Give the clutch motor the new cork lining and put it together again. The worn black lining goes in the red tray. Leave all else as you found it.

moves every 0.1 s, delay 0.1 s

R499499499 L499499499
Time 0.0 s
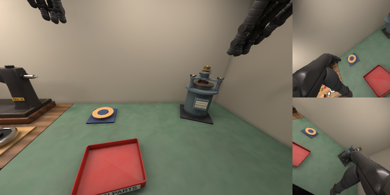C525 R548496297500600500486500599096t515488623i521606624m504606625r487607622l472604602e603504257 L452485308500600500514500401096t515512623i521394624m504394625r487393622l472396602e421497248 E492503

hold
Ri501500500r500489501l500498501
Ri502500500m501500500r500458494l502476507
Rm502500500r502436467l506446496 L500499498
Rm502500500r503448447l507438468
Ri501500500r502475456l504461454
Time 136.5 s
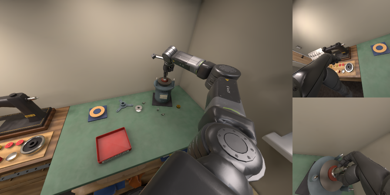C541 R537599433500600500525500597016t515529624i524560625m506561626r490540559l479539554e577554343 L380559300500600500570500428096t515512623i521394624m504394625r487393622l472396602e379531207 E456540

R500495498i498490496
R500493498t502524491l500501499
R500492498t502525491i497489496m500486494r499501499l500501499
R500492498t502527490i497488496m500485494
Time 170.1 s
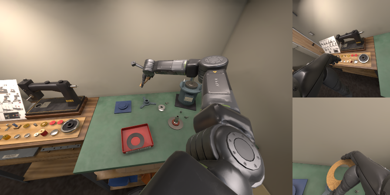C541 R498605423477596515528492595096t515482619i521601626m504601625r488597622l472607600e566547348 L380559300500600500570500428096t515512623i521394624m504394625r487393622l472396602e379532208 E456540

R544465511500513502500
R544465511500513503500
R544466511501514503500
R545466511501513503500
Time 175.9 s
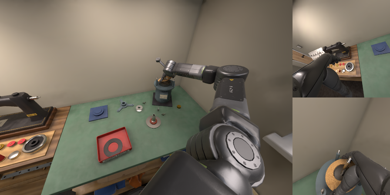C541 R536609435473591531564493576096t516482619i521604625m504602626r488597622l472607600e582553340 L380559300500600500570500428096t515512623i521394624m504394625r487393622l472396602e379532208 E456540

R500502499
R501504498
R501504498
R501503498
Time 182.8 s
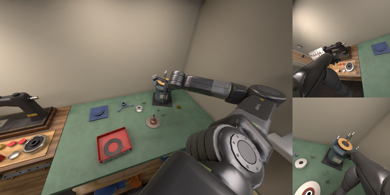C541 R529610383488599509520494598096t515478618i521615618m504616620r488616616l472613596e602563321 L380559300500600500570500428096t515512623i521394624m504394625r487393622l472396602e379532208 E456540

R471540474497488494500
R473539479496489494500
R476538483497490495500
R483531489498492496500
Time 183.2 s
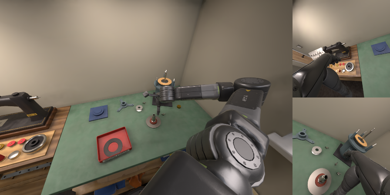C541 R518626372495600503503497600096t515478618i521615618m504616620r488616616l472613596e595559330 L380559300500600500570500428096t515512623i521394624m504394625r487393622l472396602e379532208 E456540

R490523494498494497500
R496512497
hold
hold
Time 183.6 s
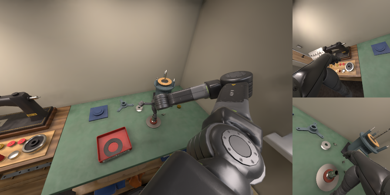C541 R513636369500600500494500600096t515478618i521615618m504616620r488616616l472613596e588557336 L380559300500600500570500428096t515512623i521394624m504394625r487393622l472396602e380532208 E456540

hold
hold
hold
R500498500
hold
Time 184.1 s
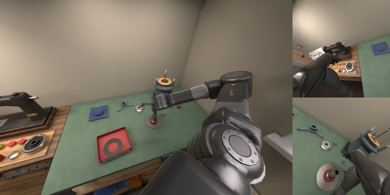C541 R513636369499600500494500600096t515478618i521615618m504616620r488616616l472613596e588557336 L380559300500600500570500428096t515512623i521394624m504394625r487393622l472396602e379532208 E456540

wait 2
R499499499
Rt500502502i501497502m500499501r500491503l500499501
Rt500505504i502494504m501496503r500465502l501479510
Rt500508505i503492506m502493505r501430476l505444505
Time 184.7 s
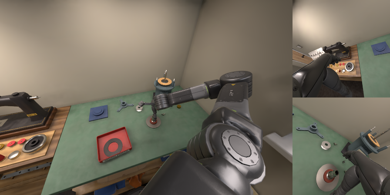C541 R513636370499600500495500600096t515479618i521614619m504615620r488611617l472613596e588557336 L380559300500600500570500428096t515512623i521394624m504394625r487393622l472396602e379532208 E456540

Rt500508504i502493504m502492505r502435456l507429478
Rm501494503r501462454l505450457
Rl502479462
Rr501499488l500498480
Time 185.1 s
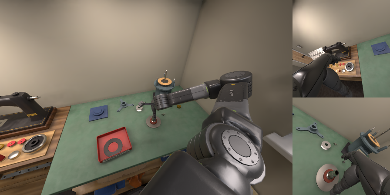C541 R513636370499600500495500600096t515487623i523605625m506607625r489540575l478539572e588557336 L380559300500600500570500428096t515512623i521394624m504394625r487393622l472396602e379532208 E456540

Rl501500496
R500501499t500505502i500494501m500494500r501501496l501500496
R500504499t500511502i500489501m500489500
R501508498t500515501i500490500m500488500r500500499
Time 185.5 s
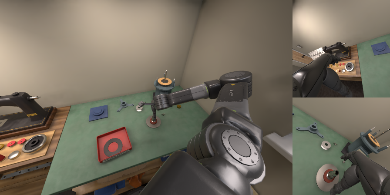C541 R513637370499600500495500600096t515490624i523600626m506603625r490540567l479539561e588557336 L380559300500600500570500428096t515512623i521394624m504394625r487393622l472396602e379532208 E456540

R501511498m500488500
R501513499i501494499m500488500
R500514499i500490500m500488500e496505503 Le500499500
R500514498t500501498i500489500m500488500
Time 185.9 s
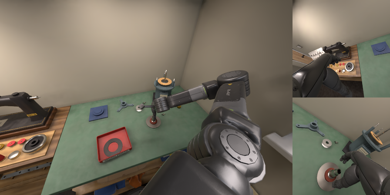C541 R514642370499600500494500600067t515504625i524588626m506586625r490540566l479539560e586558338 L380559300500600500570500428096t515512623i521394624m504394625r487393622l472396602e379532208 E456540

R500514498t500507500i500489500m500488500
R500512499t500511500i500489500m500490500
R500511499t500511500i500495500m500495500
R500508499t500510500i500495500m500497500
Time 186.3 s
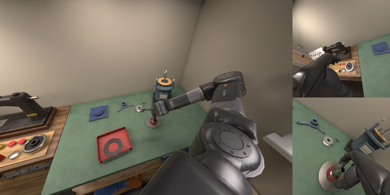C541 R514647369500600500495500600048t515512625i524575626m506574625r490540566l479539560e584559339 L380559300500600500570500428096t515512623i521394624m504394625r487393622l472396602e379532208 E456540

R500506499t500500499
R500504499t500502499i500495499m500496499r500500498l500501498
Rt500503500i500499500m500499500r500500499l500501500
Rr500501500
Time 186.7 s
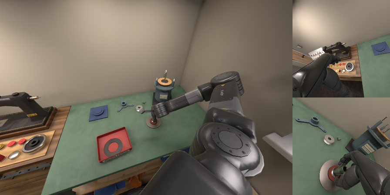C541 R514650369500600500495500600040t515517624i524571625m506571625r490540565l479539559e583560340 L380559300500600500570500428096t515512623i521394624m504394625r487393622l472396602e379532208 E456540

Rt500501500i500501500r500500501l500500501
Rt500504499i500498499m500499499r500500499l500500499
Rt499503500i500497500m500497500r500500501l500499500
Rt499504500i500496500m500495500
Rt500503501r500500501
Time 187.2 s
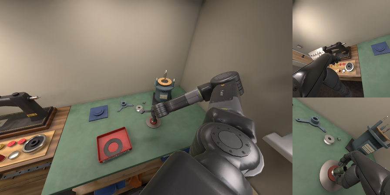C541 R514650369499600500495500600033t515522624i524570625m506569625r490540566l478539559e583560340 L380559300500600500570500428096t515512623i521394624m504394625r487393622l472396602e379532208 E456540

Rt500504500i500495500m500495500
Rt500504500i500496500m500495500
Rt500505500i500496500m500495500
Rt500504500i500495500m500495500
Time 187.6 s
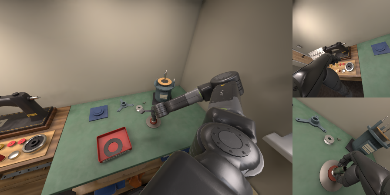C541 R514650369499600500495500600023t515526624i524565625m506563625r490540566l478539559e583560340 L380559300500600500570500428096t515512623i521394624m504394625r487393622l472396602e379532208 E456540

Rt500499500m500495500
Rt500499500i500495500m501500500
Rt500503499i500499500m500499499
Rt501514497i499496499m500495498r500500498l501501499
Rt502523493i498492497m499490496r500500497l501500497
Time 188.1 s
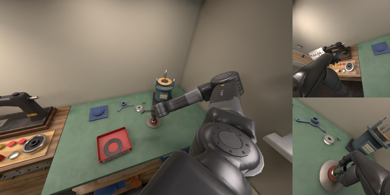C541 R514650369499600500495500600020t515527624i524561626m506561625r490540566l478539559e583560340 L380559300500600500570500428096t515512623i521394624m504394625r487393622l472396602e379532208 E456540

Rt502521494l501501497
Ri499491497m499489496r500500497
Rt501519494r500500497l501500497
Rl500500498
R500498499r500500497l500500498
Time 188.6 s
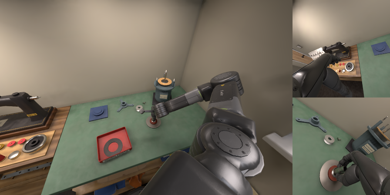C541 R514650369499600500494500600016t516529624i524560625m506560626r490540562l479540556e583560340 L380559300500600500570500428096t515512623i521394624m504394625r487393622l472396602e379532208 E456540

R500497499m500490495r500500497l500500498
R500495499500499500500
R500494499t501521494i498491497m500489495r500501497l500501498
R500492499t501523492i498490496m500488494
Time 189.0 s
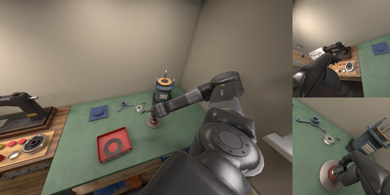C541 R514650369500600500494500600016t516529624i524560625m506560626r491540559l479539553e583560339 L380559300500600500570500428096t515512623i521394624m504394625r487393622l472396602e379532208 E456540

Rt502526491i498489496m500487494
Rt502527490i498488495m499486493r499501499l500501499
R499496498
Rr499501499l500501499
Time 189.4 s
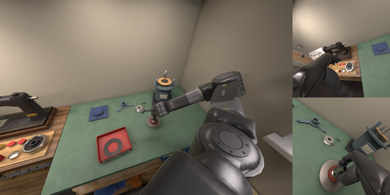C541 R514649369500600500494500600016t515529624i524559625m507561626r490541557l478541552e584560339 L380559300500600500570500428096t515512623i521394624m504394625r487393622l472396602e379532208 E456540

hold
R500491499
R500482499500501500500r500502499
R501468501500502500500
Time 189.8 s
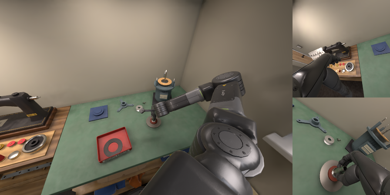C541 R514648369500600500494500600015t515530624i524559625m505561626r490542556l478542551e584560339 L380559300500600500570500428096t515512623i521394624m504394625r487393622l472396602e379532207 E456540

R502457504500503500500
R504449509501504500500
R506446514500504500500
R507445518500504500500
